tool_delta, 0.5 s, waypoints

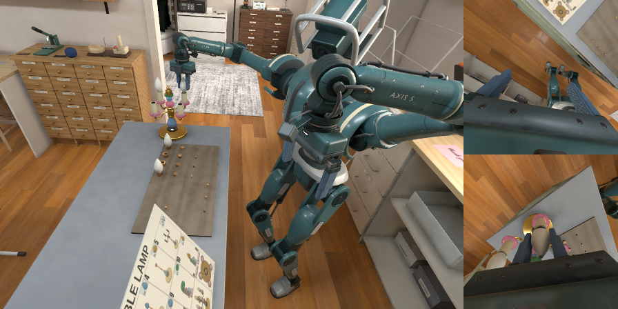R -202 529 1184, 0 100 0, 93 0 -37, 33. L 171 362 406, 0 100 0, -40 0 92, 110. Base. Camera 763, 3 62 79, 100 -5 0

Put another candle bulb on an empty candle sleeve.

R499500502500500534467 L501500500 B500500500
